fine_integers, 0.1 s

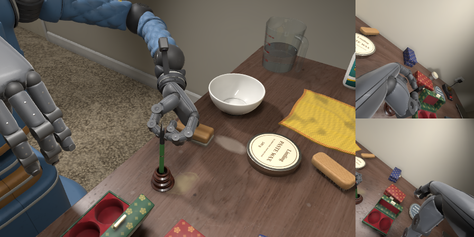R 597 -28 286, 0 0 -100, 100 0 0, 96, tips 17 -13 122, 29 106 124, 6 107 125, -18 107 121. L 631 177 124, 9 -97 -22, -95 -15 26, 0, tips 17 -34 108, 25 -55 109, 6 -44 69, -13 -42 61. Camera 921 -139 539, -48 60 -64, 79 61 -2
59659,-2834,28643,-22217,-22203,51,9600,1682,-1267,12194,2905,10594,12350,560,10698,12462,-1797,10677,12109,63082,17696,12424,15687,-10791,9745,0,1748,-3436,10782,2462,-5455,10871,560,-4400,6861,-1336,-4174,6088

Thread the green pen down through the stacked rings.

59644,-2845,28669,-22218,-22202,25,9600,1682,-1267,12195,2905,10593,12351,560,10697,12462,-1797,10676,12109,63037,17649,12053,15663,-10926,9868,0,1743,-3583,10683,2462,-5201,10749,560,-4399,6872,-1329,-4173,6097
